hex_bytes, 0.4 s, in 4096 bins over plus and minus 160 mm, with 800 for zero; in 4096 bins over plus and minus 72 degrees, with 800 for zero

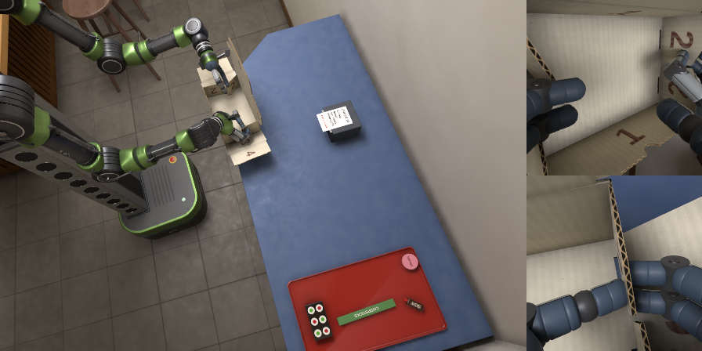R -162 1101 602, 66 73 17, 26 -1 -97, 0, tips 0 2 124, 12 15 128, -12 16 130. L -245 1047 754, 36 75 -55, 15 -63 -76, 53, tips 0 39 138, 12 -28 137, -12 -34 138. Base. Camera 1137, -8 93 34, 100 9 0

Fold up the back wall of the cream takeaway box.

8D47DC7728747BA783FC580076584C80089082C8008BA8448187F181F7FC7AC7BB69E80080080080078F8028007D0803800800800
